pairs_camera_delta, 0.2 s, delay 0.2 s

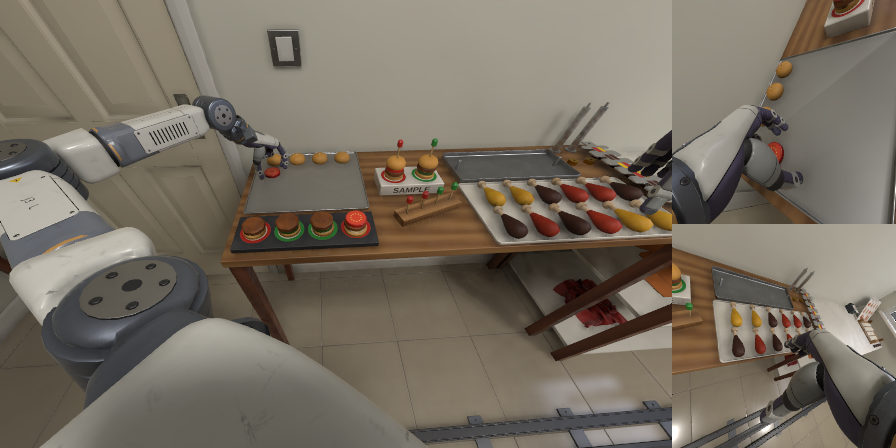R 460 -59 342, 0 68 73, 61 -58 54, 96, tips 15 -12 123, 21 106 124, 4 106 125, -13 107 122, -28 104 102. L -197 -169 715, 0 69 73, -66 55 -51, 68, tips 15 -5 124, 24 -88 126, 7 -88 125, -9 -41 66, -21 -39 59. Base. Head 38 47. Camera 473, 0 -68 -73

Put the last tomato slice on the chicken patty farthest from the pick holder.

R: position x=+0 y=+0 z=+0 | L: position x=-23 y=-26 z=+62 rotation rx=+0.4 ry=-0.2 rz=+0.0 grip=+1 thumb thumb_x=+0 thumb_y=+1 thumb_z=+0 index index_x=+0 index_y=+0 index_z=+0 middle middle_x=+0 middle_y=-1 middle_z=+0 ring ring_x=+0 ring_y=+0 ring_z=+0 little little_x=+0 little_y=+0 little_z=+0
